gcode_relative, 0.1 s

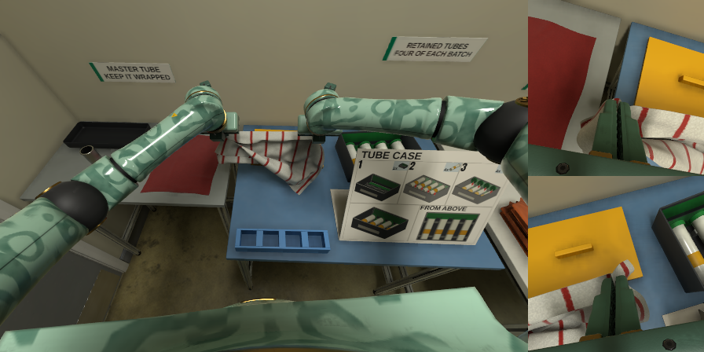R 582 -207 213, 54 -21 -81, -20 -97 11, 2. L 610 74 215, 56 -7 -83, -9 -100 2, 2. Base. Camera 102 -6 679, 58 -5 -81, -8 -100 0

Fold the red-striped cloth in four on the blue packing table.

T1 G91 G1 X0.1 Y-0.2 Z15.6 A-0.3 B-0.6 C0.1 S0.0
T2 G91 G1 X0.4 Y0.0 Z15.4 A-0.1 B-0.8 C0.0 S4.4
